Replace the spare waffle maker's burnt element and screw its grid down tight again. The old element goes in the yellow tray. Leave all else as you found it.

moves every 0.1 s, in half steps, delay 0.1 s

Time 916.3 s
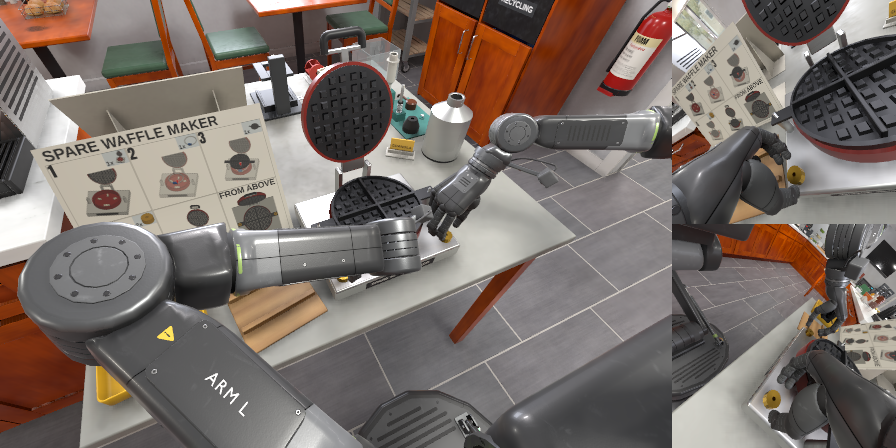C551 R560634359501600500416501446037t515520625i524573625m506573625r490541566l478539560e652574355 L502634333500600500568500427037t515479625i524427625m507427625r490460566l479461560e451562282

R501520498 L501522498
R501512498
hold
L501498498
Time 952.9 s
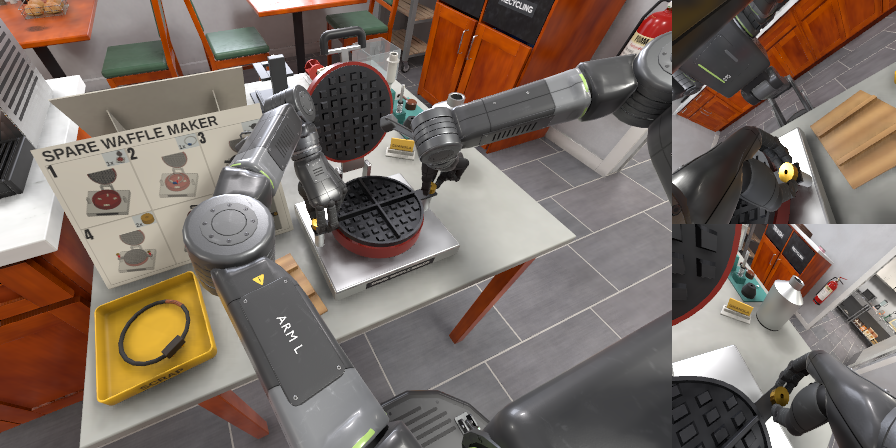C551 R553625383500600500564500577020t514528624i523564625m506563625r490543556l478541551e611551356 L490625356501600500445500583021t516472624i523436625m506436625r490457556l478459551e469575304

R501494496500496500500t500502500i500499500m500499500 L501496496500498500500t500498500i500501500m500501500
R501494496500488500500t500499500i500501500m500501500 L501496496500490500500t500501500i500499500m500499500
R501496498500474500500t500498500i500501500m500501500 L501496496500474500500t500501500i500498500m500498500
R501498498500438500500t500498500i500502500m500502500 L499498496500436500500t500502500i500498500m500498500e459502468
R501498498500400500500t500498500i500502500m500503500 L499498498500398500500t501502500i500497500m500497500
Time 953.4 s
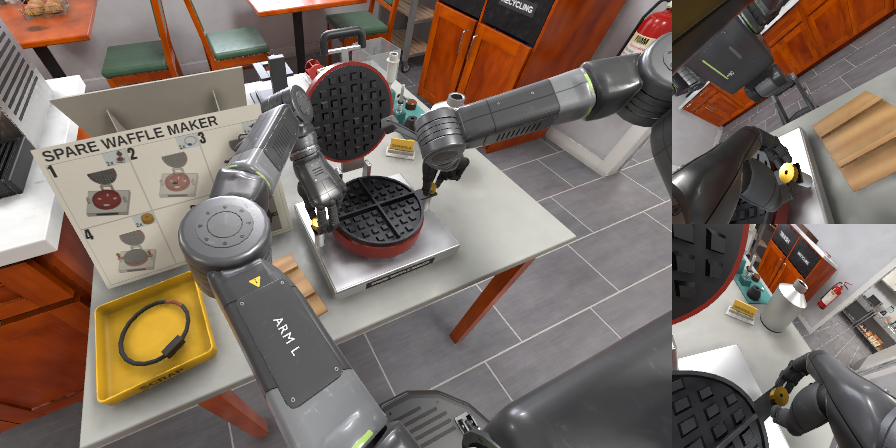C551 R553625383500600500558500582023t514527624i524566626m506565625r490543556l478541551e613551356 L490625356500600500439500579024t515474625i523435626m506434625r490457556l478459551e468576303

R503498497500378500500t500496500i500504500m500504500e613506497 L499496498500376500500t501504500i500495500m500496500r500502502l500501502e413498415
R503496497500372500500t500497500r500499502l500499501 L503496497500374500500t500503500m500496500r500501504l500501503
R503498497500378500500i500503500m500503500r500497503l500498505e611526488 L503496497501380498500r500502507l501503504e427488402
R502498499499388502500m501502500r500498506e591522485 L502496499502388499500l501501505
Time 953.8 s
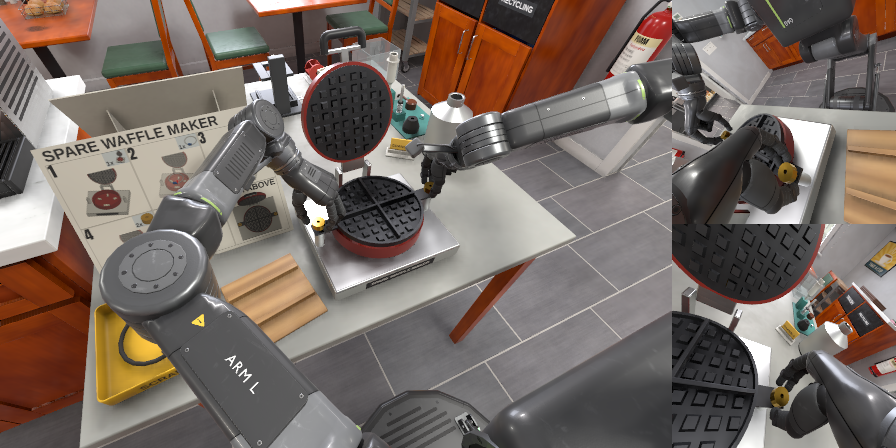C551 R553625382501600499486501599031t514523624i524569626m506569625r490542556l478541551e633552356 L489625355499600499401499516032t516477625i523430625m506430625r490458558l478460553e453575288

R502498501499402502500t501500500r500499504 L501496498502400499500r500500504
R502498501499412502500r500500503e548518490 L501498498502410499500r500500502l500500503
R502498501499420502500r500500502l501500502 L501498498502420499500r500500502
R502498501499424502500r500500502 L502498499502424501500l500500502e493452463
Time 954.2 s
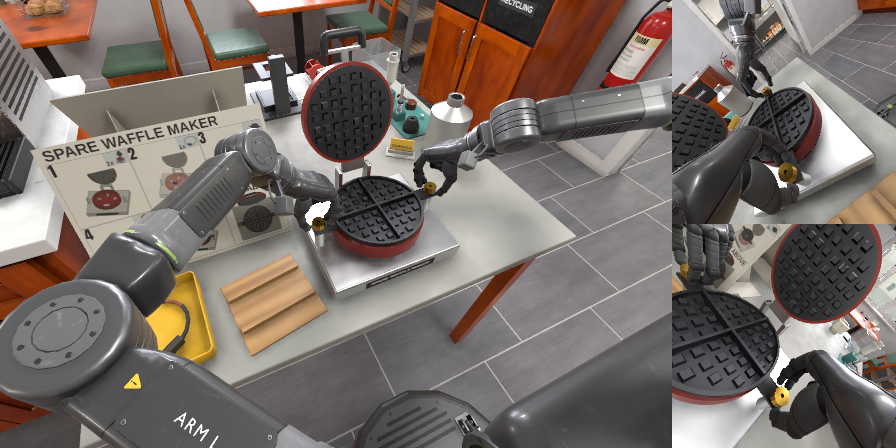C551 R553625382501600500426501567033t515523624i524571626m506571625r490540562l478539556e647556353 L490625355500600500414500448034t515478624i523429625m506429625r490459563l479461557e443571272

R500500500499426502500r500500502e517564513 L502498499500426500500r500500502e503440474
R500498500499428502500r500500502l500500502e508582519 L502496499501428498500r500501501
R502498499500428500500r500500502e497588520 L502496499501428498500r500501501e520432493
R502498499500428500500r500500502l500500502 L503498497500428500500e522446504
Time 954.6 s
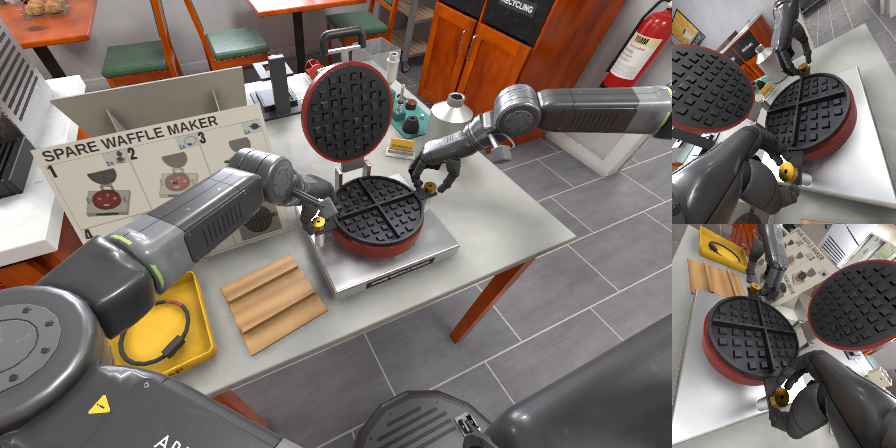C551 R553625383500600500403500523033t515523624i524571626m506571625r490540564l479539558e650567355 L490625355500600500450500413034t515478625i523429625m506429625r490459566l479461559e443560266

R502498499500426500500 L503496497500428500500e512478509
R501498498500426500500 L501498498500426500500e500516516
R499498498500424500500 L498498499500422500500e506518531
R498500499500410500500 L500498500500408500500
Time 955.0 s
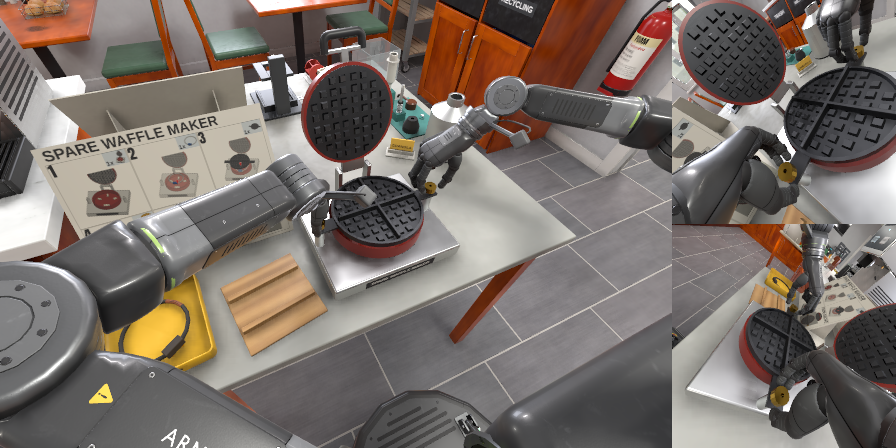C551 R554624383500600500404500473033t515523624i524571626m506571625r490540566l478539560e645576358 L490624355500600500497500400034t515478625i523429625m506429625r490460566l479461559e446555268

R500498500500394500500 L502496501500394500500
R501498498500380500500e381508518 L502496501500382500500e561474589
R501498498502374501500 L500498500499374502500
R499498498502372501500e368490500 L501498498498370501500e585488595
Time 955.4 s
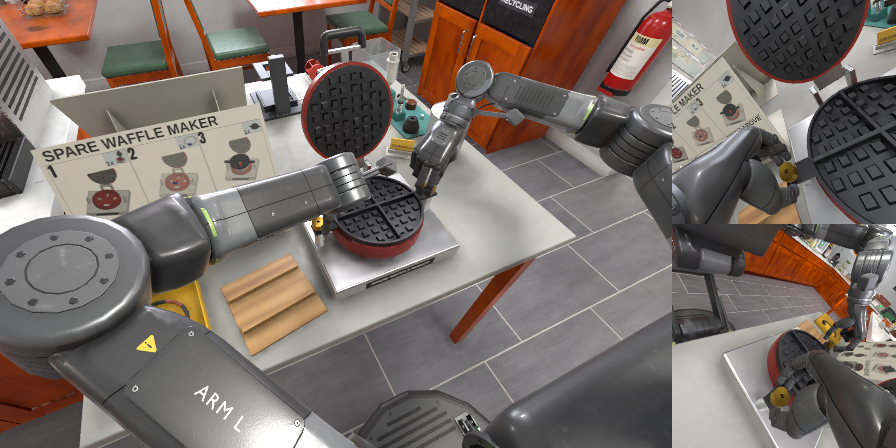C551 R554625383500600500443500418033t515523624i524571626m506571625r490540566l478539560e628580363 L490625355501600500562499421034t515478625i523429625m506429625r490460566l479461559e453554279

R499498498501374498500e375472488 L503498497498374501500
R501496498501412496500 L503496497498412501500
R501494498503456497500 L503498497498456501500
R502498499502490499500
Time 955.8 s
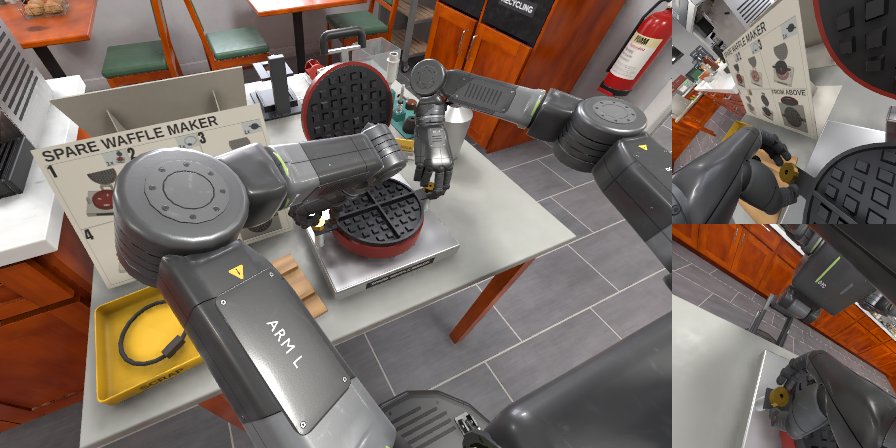C551 R553625383499600499518499402033t515523624i524571626m506571625r490540566l478539560e606576362 L490624356500600500599500488034t515478625i523429625m506429625r490460566l479461559e467552295

R502498499 L503498497500498500500
hold
hold
hold
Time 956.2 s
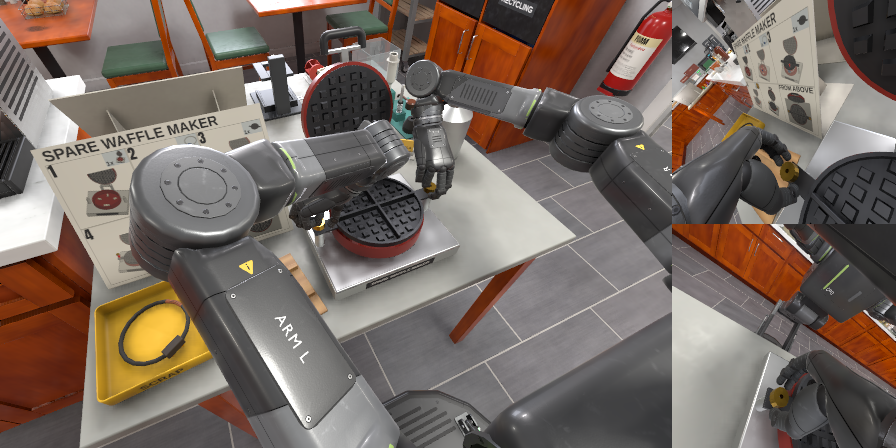C551 R553625383500600500523500403033t515523624i524571626m506571625r490540566l478539560e605576361 L490625355500600500600500494034t515478625i523429625m506429625r490460566l479461559e468553296

hold
R501498498 L500498500
hold
L500500500
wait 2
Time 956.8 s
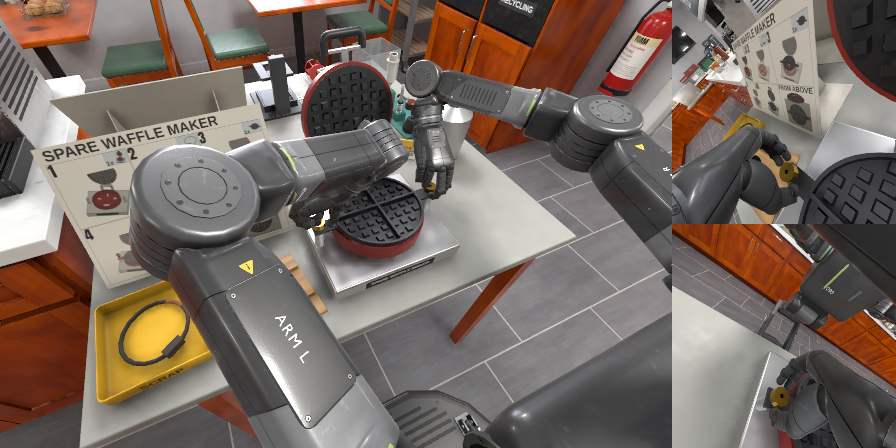C551 R553625383500600500522500403033t515523624i524571626m506571625r490540566l478539560e605576361 L490625356500600500600500494034t515478625i523429625m506429625r490460566l479461559e468553296

hold
Rt500504500i500494500m500495500 Lt500495500i500505500m500505500
L501498498500502500500
R501498496500502500500t500504500i500494500m500495500 Lt500495500i500505500m500505500
R501498498500504500500t500504500i500494500m500494500e498494499 L501496498500504500500t500495500i500505500m500505500
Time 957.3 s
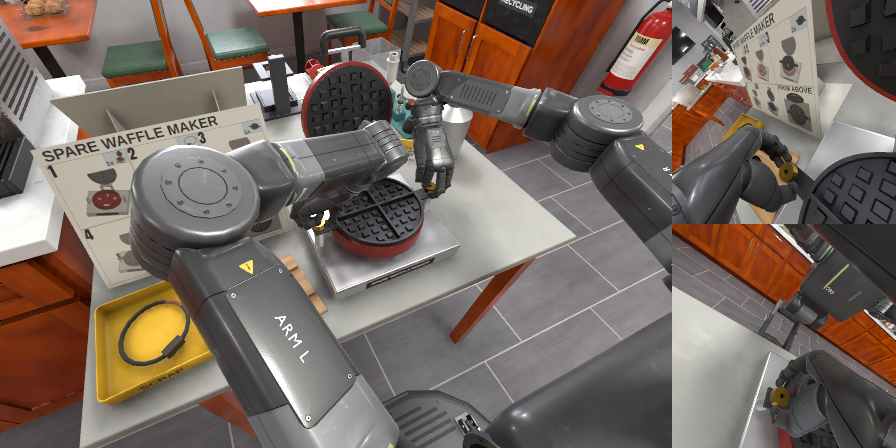C551 R553625383500600500522500403025t515526624i524566626m506567625r490540566l478539560e605576361 L490625356500600500600500493026t515474625i523433626m506433626r490460566l479461559e468553296

R501498498500508500500t500501500i500493500m500495500 L501496498500508500500t499500500i500506500m500505500
R501498498500520500500t500499500i500499500m500494500 L501498498500520500500t500499500i500501500m500501500
R502500499502558501500t500505499i499495498m500497498 L501498498501558498500t500492498i500504499m500503498r500500499l500500499
R502500499502600501500t501513497i498493497m499495497r500500497l501500497e589504509 L502498499501600498500t501485496i499506498m500505497r500500497l500500497e442494439
